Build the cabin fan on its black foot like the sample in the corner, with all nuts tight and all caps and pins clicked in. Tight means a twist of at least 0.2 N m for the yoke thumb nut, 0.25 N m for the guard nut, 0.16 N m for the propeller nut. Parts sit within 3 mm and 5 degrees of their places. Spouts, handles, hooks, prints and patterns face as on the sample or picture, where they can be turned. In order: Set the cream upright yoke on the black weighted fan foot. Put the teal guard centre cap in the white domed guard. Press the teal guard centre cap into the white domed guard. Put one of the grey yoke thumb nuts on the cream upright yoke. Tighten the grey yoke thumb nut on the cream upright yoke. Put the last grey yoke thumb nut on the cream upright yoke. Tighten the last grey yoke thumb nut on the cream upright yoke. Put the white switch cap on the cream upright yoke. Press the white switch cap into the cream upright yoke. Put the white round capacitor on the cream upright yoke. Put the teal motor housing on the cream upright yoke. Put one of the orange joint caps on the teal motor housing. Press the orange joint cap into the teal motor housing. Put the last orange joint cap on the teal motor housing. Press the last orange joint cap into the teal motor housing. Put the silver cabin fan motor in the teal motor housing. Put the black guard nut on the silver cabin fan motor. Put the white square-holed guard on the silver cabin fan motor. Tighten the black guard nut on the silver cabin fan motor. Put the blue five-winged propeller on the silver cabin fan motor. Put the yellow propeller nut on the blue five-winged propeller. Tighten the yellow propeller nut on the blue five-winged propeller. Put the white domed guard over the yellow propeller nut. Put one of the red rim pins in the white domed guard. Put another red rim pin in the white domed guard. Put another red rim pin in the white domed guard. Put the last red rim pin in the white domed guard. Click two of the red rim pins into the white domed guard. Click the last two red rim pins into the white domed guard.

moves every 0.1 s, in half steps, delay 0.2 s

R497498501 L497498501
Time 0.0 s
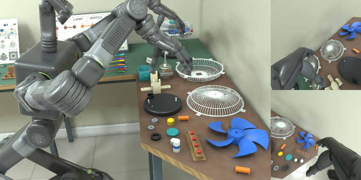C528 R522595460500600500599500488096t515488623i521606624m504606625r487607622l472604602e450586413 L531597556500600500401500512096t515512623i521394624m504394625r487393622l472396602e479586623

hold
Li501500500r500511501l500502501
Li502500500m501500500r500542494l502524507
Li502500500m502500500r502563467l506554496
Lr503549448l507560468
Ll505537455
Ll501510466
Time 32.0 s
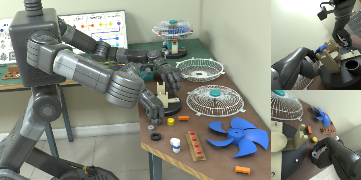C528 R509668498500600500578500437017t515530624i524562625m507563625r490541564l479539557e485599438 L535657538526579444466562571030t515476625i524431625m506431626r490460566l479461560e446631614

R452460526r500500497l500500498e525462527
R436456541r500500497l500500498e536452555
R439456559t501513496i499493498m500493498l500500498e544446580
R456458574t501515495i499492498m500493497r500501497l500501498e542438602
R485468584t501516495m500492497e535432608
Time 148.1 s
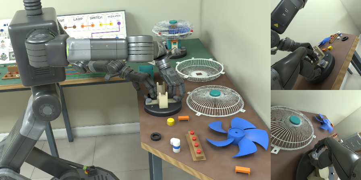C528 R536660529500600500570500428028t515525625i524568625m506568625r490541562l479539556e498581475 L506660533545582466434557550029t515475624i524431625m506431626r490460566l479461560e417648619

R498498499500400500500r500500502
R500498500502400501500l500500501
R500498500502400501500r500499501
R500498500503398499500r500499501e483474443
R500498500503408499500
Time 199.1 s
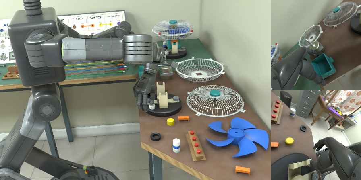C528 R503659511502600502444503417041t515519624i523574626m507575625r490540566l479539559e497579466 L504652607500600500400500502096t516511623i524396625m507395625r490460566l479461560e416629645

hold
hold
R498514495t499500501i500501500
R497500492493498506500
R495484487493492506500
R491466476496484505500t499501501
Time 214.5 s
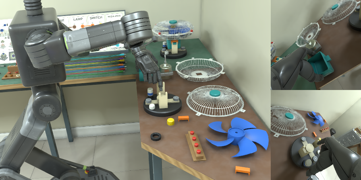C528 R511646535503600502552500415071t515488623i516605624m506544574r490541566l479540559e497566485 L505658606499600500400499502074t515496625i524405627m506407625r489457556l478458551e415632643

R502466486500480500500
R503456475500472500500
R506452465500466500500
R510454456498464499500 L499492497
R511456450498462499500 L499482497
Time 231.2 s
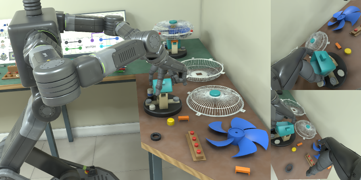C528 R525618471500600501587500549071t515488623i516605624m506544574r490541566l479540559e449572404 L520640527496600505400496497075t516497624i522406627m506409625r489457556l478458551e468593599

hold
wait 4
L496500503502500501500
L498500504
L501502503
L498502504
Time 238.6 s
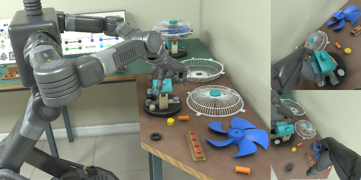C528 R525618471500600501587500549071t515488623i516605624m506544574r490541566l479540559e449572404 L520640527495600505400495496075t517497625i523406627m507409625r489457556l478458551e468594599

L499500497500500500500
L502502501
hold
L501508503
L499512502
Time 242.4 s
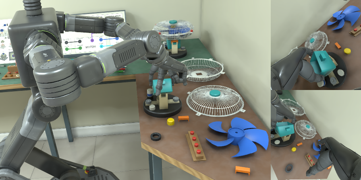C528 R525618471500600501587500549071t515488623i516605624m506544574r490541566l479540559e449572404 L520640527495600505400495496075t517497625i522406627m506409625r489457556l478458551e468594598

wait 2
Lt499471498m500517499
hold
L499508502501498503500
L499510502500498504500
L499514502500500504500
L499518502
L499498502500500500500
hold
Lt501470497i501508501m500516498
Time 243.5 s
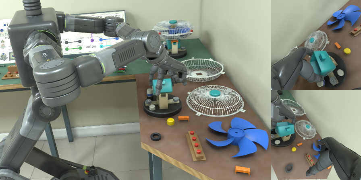C528 R525618471500600501587500549071t515488623i516605624m506544574r490541566l479540559e449572404 L520641527494600505400494495075t516497624i522406627m506408625r489457556l478458551e468594598

hold
hold
hold
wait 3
L498500504501500503500
L501500503
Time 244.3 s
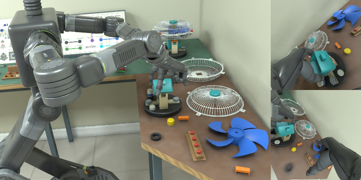C528 R525618471500600501587500549071t515488623i516605624m506544574r490541566l479540559e449572404 L520641527494600505400494495075t516497624i523407627m507408625r489457556l478458551e468594598

L501502503
L497502505
L495502506
L492502503
L493502501
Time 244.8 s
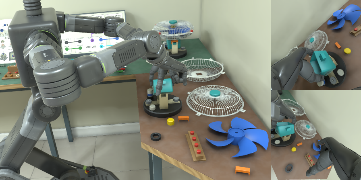C528 R525618471500600501587500549071t515488623i516605624m506544574r490541566l479540559e449572404 L520641527493600505400493495075t517497624i523406627m507408625r489457556l478458551e468594598

L496500498
L499500497
L503500499
L504502502
L499508502
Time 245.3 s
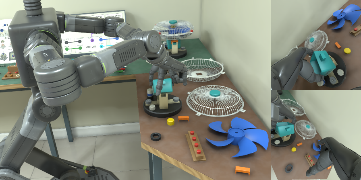C528 R525618471500600501587500549071t515488623i516605624m506544574r490541566l479540559e449572404 L520641527493600505400493495075t516497624i523406627m507408625r489457556l478458551e468594597

L496512503
L495516502
L499498502
hold
hold
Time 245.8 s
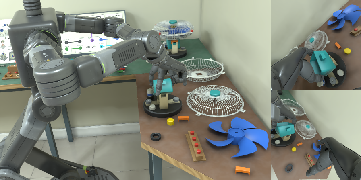C528 R525618471500600501587500549071t515488623i516605624m506544574r490541566l479540559e449572404 L520641527493600505400493495075t516497624i523406627m507408625r489457556l478458551e468595597

hold
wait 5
L495502502
L495504502
hold
hold
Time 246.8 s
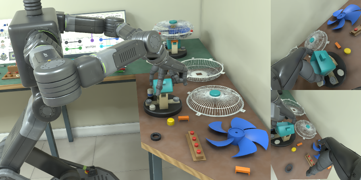C528 R525618471500600501587500549071t515488623i516605624m506544574r490541566l479540559e449572404 L520641527493600505400493495075t516497624i523406627m507408625r489457556l478458551e468595598

hold
Lt502470498i499508502
hold
hold
Lt501470498i499513502
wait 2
Li500509501m500515499
hold
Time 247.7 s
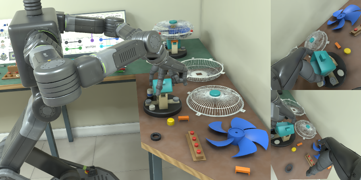C528 R525618471500600501587500549071t515488623i516605624m506544574r490541566l479540559e449572404 L520641527493600505400493495076t516498624i522406627m507409625r489457556l478458551e468595598

L496504503500500500500
hold
hold
hold
hold
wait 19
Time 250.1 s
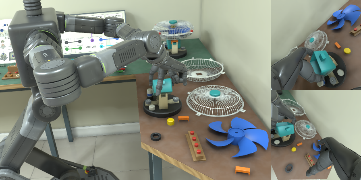C528 R525618471500600501587500549071t515488623i516605624m506544574r490541566l479540559e449572404 L520641527493600505400494496075t516497624i522406627m507408625r489457556l478458551e468595598

hold
hold
hold
hold
hold
hold
hold
hold
hold
hold
hold
hold
Lt500470498i501507502m499516499
hold
hold
Li500512502m499515499
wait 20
Lt502469498i500509501
hold
hold
hold
hold
hold
hold
hold
hold
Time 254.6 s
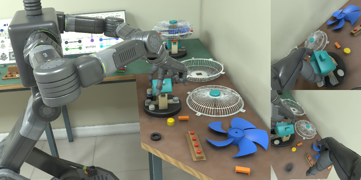C528 R525618471500600501587500549071t515488623i516605624m506544574r490541566l479540559e449572404 L520641527493600505400494496075t517498624i522407627m506409625r489457556l478458551e468595598

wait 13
Lt500469497
hold
hold
hold
hold
hold
hold
hold
hold
hold
hold
L499494502504500502500e503486493
L499484502506500501500e508472488
L500472500509500500500e510458485
L498466499511500501500e508462477
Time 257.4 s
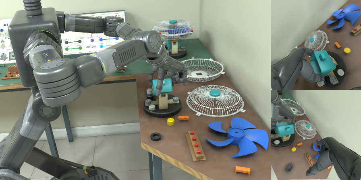C528 R525618471500600501587500549071t515488623i516605624m506544574r490541566l479540559e449572404 L520640527493600507400493495075t517497624i522406627m506408625r489457556l478458551e469592597

L498474499515500501500e507468470
L498486499521500501500
L499494497529500500500
L499494497535500501500e503490437
L497496496537500502500
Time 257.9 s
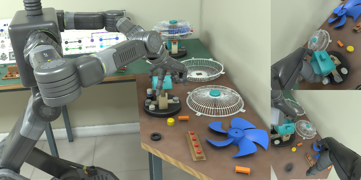C528 R525618471500600501587500549071t515488623i516605624m506544574r490541566l479540559e449572404 L520635527492597523400494494075t517497624i522406627m506408625r489457556l478458551e470585589

L497496496534500503500
L496496498530500501500
L497496501526500501500
L497498501518500500500
L497498501511500501500
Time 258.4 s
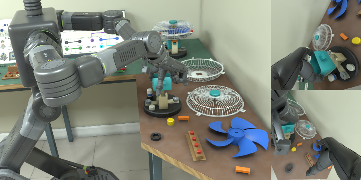C528 R525618471500600501587500549071t515488623i516605624m506544574r490541566l479540559e449572404 L520634527491586551400494492075t517497624i522406627m506408625r489457556l478458551e470583575

L497498501504500500500t499470498m500516498
hold
hold
hold
hold
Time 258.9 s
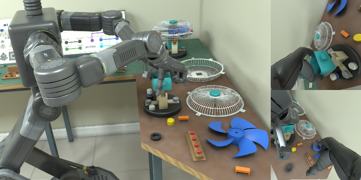C528 R525618471500600501587500549071t515488623i516605624m506544574r490541566l479540559e449572404 L520634527491583555400495492075t516497625i523406627m507408625r489457556l478458551e469582572

L496498505
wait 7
Lt501469497i499507501
hold
hold
hold
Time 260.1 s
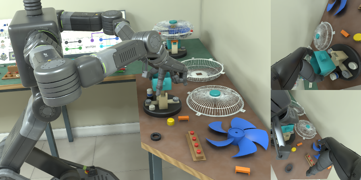C528 R525618471500600501587500549071t515488623i516605624m506544574r490541566l479540559e449572404 L520634527491583555400495492075t516497624i522406627m507408625r489457556l478458551e469582573

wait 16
Lt502470498i500508501
hold
hold
L497498501
L497500496500502500500
L498502495
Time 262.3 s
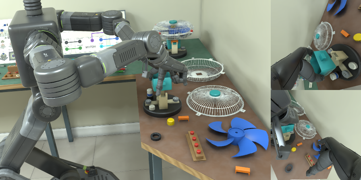C528 R525618471500600501587500549071t515488623i516605624m506544574r490541566l479540559e449572404 L520634527491583555400495492075t517497625i522406627m507408625r489457556l478458551e469582573

L497506496t499470497
L498508499
L497510501
L497508501
L497508501e498516495
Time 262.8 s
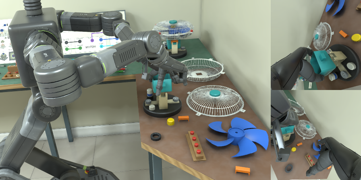C528 R525618471500600501587500549071t515488623i516605624m506544574r490541566l479540559e449572404 L520636526491583555400495493075t517497625i522406627m507408625r489457556l478458551e469584572

L497510501e497518496
L497510501e497516496
L499508502e497510496
L497508501e497512492
L497510501e497512492
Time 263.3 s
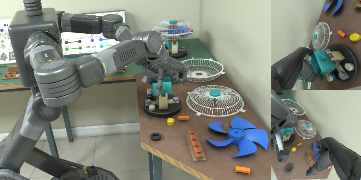C528 R525618471500600501587500549071t515488623i516605624m506544574r490541566l479540559e449572404 L519640526491583555400495493075t517497625i522406627m507408625r489457556l478458551e469587571

L497510501e497510496
L497510501e497514496
L497508501
L497508501
L497508501
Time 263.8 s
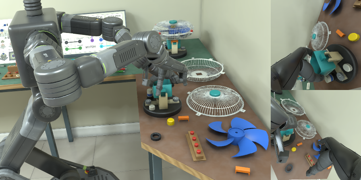C528 R525618471500600501587500549071t515488623i516605624m506544574r490541566l479540559e449572404 L519643526491583555400495493075t517497625i522406627m507408625r489457556l478458551e468591571

L497510501
L499510502e495516496
L499510502
L499510502
L497508501
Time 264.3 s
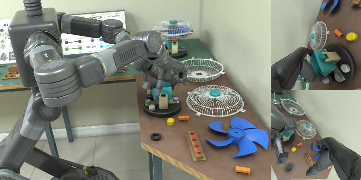C528 R525618471500600501587500549071t515488623i516605624m506544574r490541566l479540559e449572404 L519646526492583555400495493075t516497625i522406627m507408625r489457556l478458551e468594571

L497508501
hold
hold
L498498504
hold
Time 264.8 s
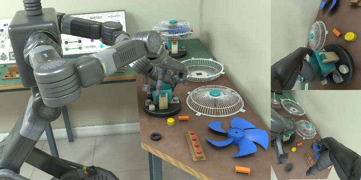C528 R525618471500600501587500549071t515488623i516605624m506544574r490541566l479540559e449572404 L519647526492583555400495493075t515497624i522406627m506408625r489457556l478458551e467594570

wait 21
Lt502470498i498508502
hold
hold
Li499514502m501515499
hold
hold
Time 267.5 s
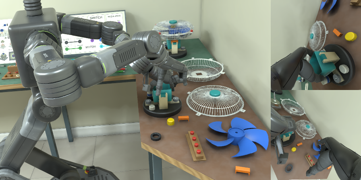C528 R525618471500600501587500549071t515488623i516605624m506544574r490541566l479540559e449572404 L520647526492583555400495493075t515498625i522406627m506409625r489457556l478458551e467594570

L497498501i499509501
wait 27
Rt500502501i499498501 Lt502471498i499507501
Rt500510501i499488502 Lt501486501i500503501m500507500
Rt500515501i499483501 Lt500501500i500500501m500500501
Li500501500m500499500
Ri500491500 L496500503t500501500i500502500m500498500
Li500501500m500497499
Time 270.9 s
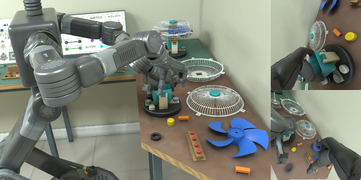C528 R525618471500600501587500549053t515499625i514590625m506544574r490541566l479540559e449572404 L520647526492583555400495493080t516500625i522402627m506408625r489457556l478458551e467594570

Rt500502498 Lt500501501i500499500m500496500
Rt500498500i500498500 Lt500506500i501495499m500492500r500501502l500501501
Rt500507500i501490499m500500499r500500498l500500499 Lt500507499i501493497r500502506l501502505
Rt500503500i501500500m499500500r500499500l500500501 L496498503t500504499i502492497r500501505l501501504
Rt500503500i500503500m500500501 Lt500501500i502493497r500501503l501501506
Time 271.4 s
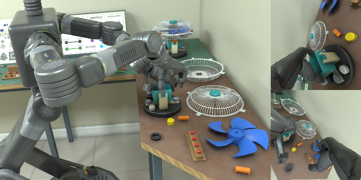C528 R525618471500600501587500549044t515504625i515583626m506544574r490541566l479540559e449572404 L520648526492583555400495493091t515506625i522399626m506401625r490458557l478459551e467594570

Rt500501500m500500501r500500501 Lt500499500i502493497r501502504
Li501493497l501501504
L497490501t500499500i500497499r500501503
L497478501i500499499
R500502504500502500500 L499464506498502499500r500499501
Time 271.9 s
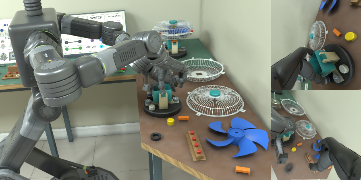C528 R525618471500600501587500549039t515509625i515584625m506544575r490540566l479540560e449572404 L519647526491583555400495493096t515507624i524395624m506399625r490461564l479461559e467594571

R502510510500504500500 L498452513496504500500i500501500r500499501
R508528521500510500500 L502448534491508500500i500499500
R515544534498518499500 L506454563486512502500i500499500
R521560545498524499500e551492528 L508462590481514502500i500500499
R524572551500528500500e562502538 L510470604478516500500i500501500e491480635
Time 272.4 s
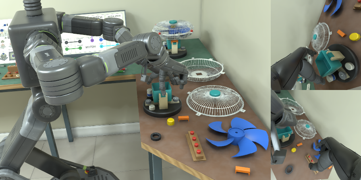C528 R526622474500600501590500544039t515510625i515584625m506544575r490540566l479540560e453570406 L520637530494586551400494497094t515508624i524398626m506399625r490460566l479461560e470590583

R525580554500530500500e569506546 L510476609478518500500e479478638
R524580551501530498500e573504557 L510478609477520502500
R524580551499530497500e575512562 L509482608477518502500
R523580551501532498500e570520571 L509486611477518502500
R522578548500530500500 L511490612477518502500
